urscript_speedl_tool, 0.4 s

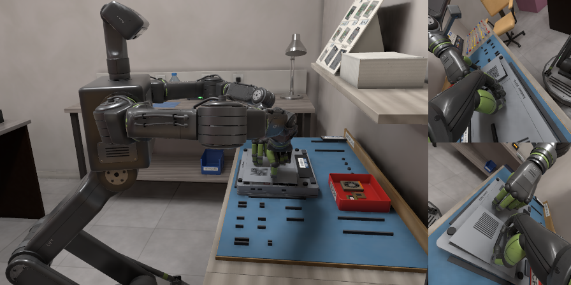R 169 430 989, 0 100 -2, 15 2 99, 18, tips 17 24 108, 17 69 109, 6 45 63, -10 43 56, -22 42 51. L 136 426 1103, 0 100 -1, 15 1 99, 2, tips 15 -39 123, 23 -55 125, 6 -58 125, -10 -40 66, -21 -39 60. Base. Camera 485, -1 31 95, 100 3 0

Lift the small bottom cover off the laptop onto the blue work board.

speedl(in_tool([-0.004, 0.002, 0.001, 0.00, 0.00, 0.00]), a=5) # right
rq_move(247) # right
set_thumb([0.000, 0.000, 0.000]) # right
set_index([0.000, 0.000, 0.000]) # right
set_middle([0.000, 0.000, 0.000]) # right
set_ring([0.000, 0.000, 0.000]) # right
set_little([0.000, 0.000, 0.000]) # right
speedl(in_tool([0.000, 0.000, 0.000, 0.00, 0.00, 0.00]), a=5) # left
rq_move(202) # left
set_thumb([-0.001, 0.011, 0.000]) # left
set_index([0.003, -0.006, 0.000]) # left
set_middle([0.000, 0.000, 0.000]) # left
set_ring([0.000, 0.000, 0.000]) # left
set_little([0.000, 0.000, 0.000]) # left
set_base([0.000, 0.000, 0.000])
